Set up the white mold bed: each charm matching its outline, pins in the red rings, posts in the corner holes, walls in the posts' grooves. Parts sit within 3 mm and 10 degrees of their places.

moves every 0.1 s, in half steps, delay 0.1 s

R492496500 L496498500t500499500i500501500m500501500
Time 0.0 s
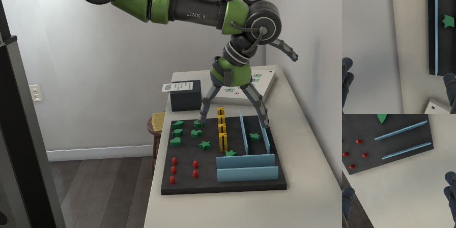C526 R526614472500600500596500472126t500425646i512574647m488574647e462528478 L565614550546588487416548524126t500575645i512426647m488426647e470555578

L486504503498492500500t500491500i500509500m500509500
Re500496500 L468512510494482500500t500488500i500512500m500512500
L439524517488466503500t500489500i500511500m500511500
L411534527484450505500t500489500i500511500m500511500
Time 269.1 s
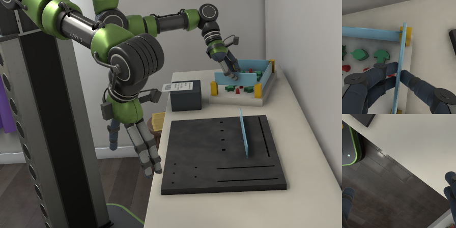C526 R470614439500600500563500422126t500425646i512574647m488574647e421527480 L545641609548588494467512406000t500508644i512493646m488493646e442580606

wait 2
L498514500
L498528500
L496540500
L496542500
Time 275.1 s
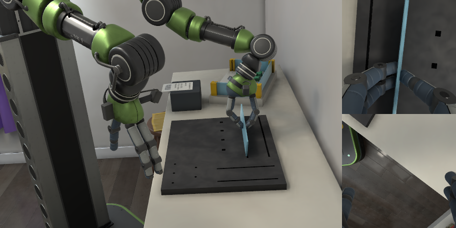C526 R470614439500600500563500422126t500425646i512574647m488574647e421527480 L542652538499597474400500506000t500507644i512492646m488492646e487567587

L496492500
hold
hold
hold
L496480506500488500500
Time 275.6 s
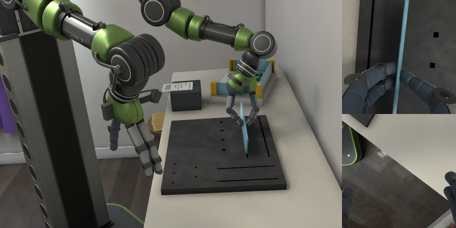C526 R470614439500600500563500422126t500425646i512574647m488574647e421527480 L541651538498597474400500506000t500507644i512492646m488492646e486568587

L497462516500474498500
L496446542502452498500
L492440571500436498500
L491444595500424498500
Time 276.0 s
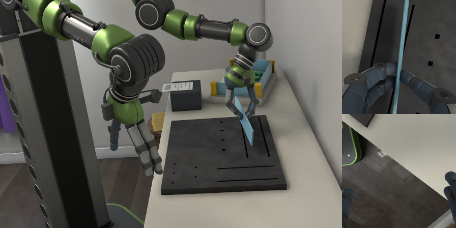C526 R470614439500600500563501422126t500425646i512574647m488574647e421527480 L542645541504597475401501488000t500507644i512492646m488492646e481571591

L490450609500420498500
L491460617502416498500
L491470621502416498500
L491474621502414498500
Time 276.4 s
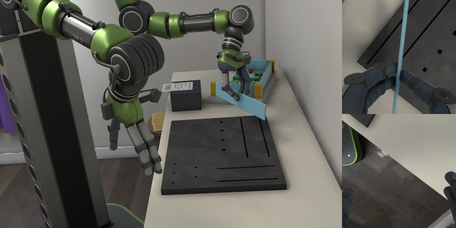C526 R470614439500600500563500422126t500425646i512574647m488574647e421527480 L541637560516597480417502445000t500507644i512492646m488492646e465578601

L491476621502414498500
L493476621502414498500t500478487m500519490
L493478623502416498500
L493478623504416498500
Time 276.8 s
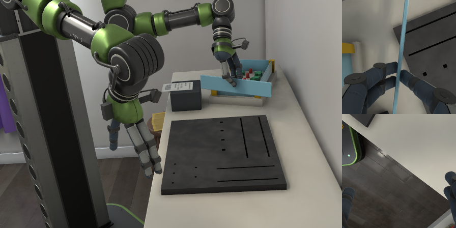C526 R470614439500600500563500422126t500425646i512574647m488574647e421527480 L541634578523597489448503414000t500507644i512492646m488492646e450580607

L493478621504416498500
L493478621504414498500
L495478620504414500500
L495478620504414500500
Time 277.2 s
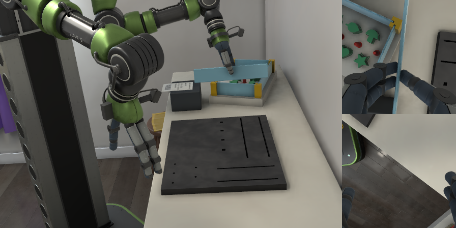C526 R470614439500600500563500422126t500425646i512574647m488574647e421527480 L540630601526597505502504400000t500507644i512492646m488492646e440580607

L495478622504416500500
L495478622504416500500
L497482622504416500500
L497488622504416500500
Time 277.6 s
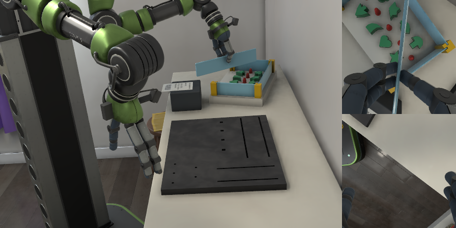C526 R470614439500600500563500422126t500425646i512574647m488574647e421527480 L540627620520597516544506410000t500507644i512492646m488492646e437580605

L497498622504416502500
L498520610504416502500
L499540594504422502500t500478488i500520489
L499556560502444502500
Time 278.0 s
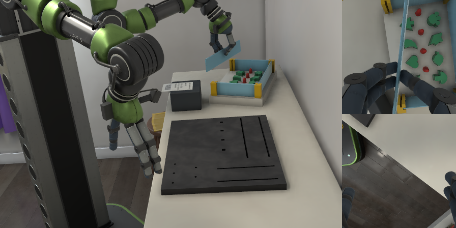C526 R470614439500600500563500422126t500425646i512574647m488574647e421527480 L539627642507596525584508447000t500507644i512492646m488492646e440580605

L498556532502470500500
L499540510502488500500
hold
hold
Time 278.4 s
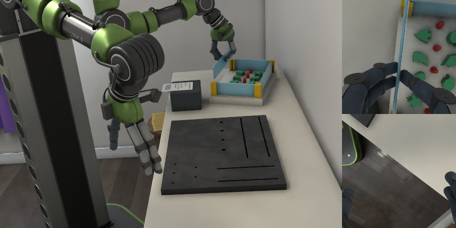C526 R470614439500600500563500422126t500425646i512574647m488574647e421527480 L539636648502596527593508464000t500507644i512493646m488492646e442580606

hold
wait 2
L498500502500500502500
L498502504500500504500
L498506502
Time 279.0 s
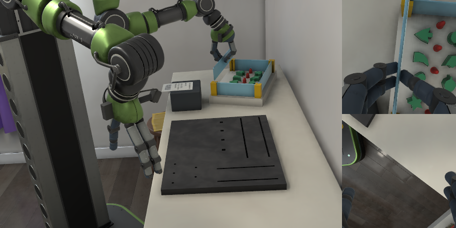C526 R470614439500600500563500422126t500425646i512574647m488574647e421527480 L539636648501596527593509464000t500507644i512493646m488492646e442580606

L496510502
hold
L494506502
L498504500
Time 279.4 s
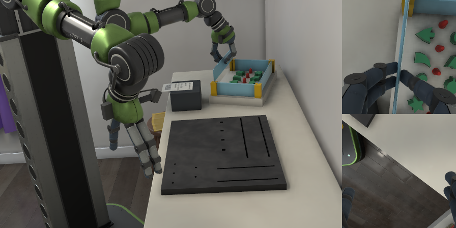C526 R470614439500600500563500422126t500425646i512574647m488574647e421527480 L539638648500596527593510464000t500507644i512493646m488492646e443580606

L500504498
L500504498
L498508500
hold
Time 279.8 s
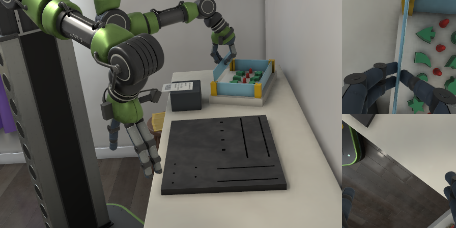C526 R470614439500600500563500422126t500425646i512574647m488574647e421527480 L539639648500596527593510464000t500507644i512493646m488492646e443580607

hold
hold
hold
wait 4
L496514500
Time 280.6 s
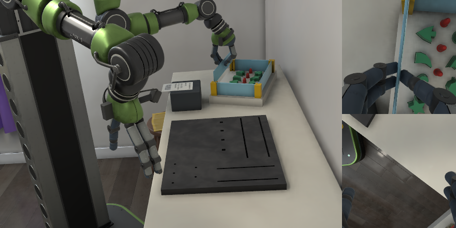C526 R470614439500600500563500422126t500425646i512574647m488574647e421527480 L539640648500596527593510464000t500507644i512493646m488492646e443580607

L496530500t500479488m500520489
L496542500
L498542500
L498538500498500500500
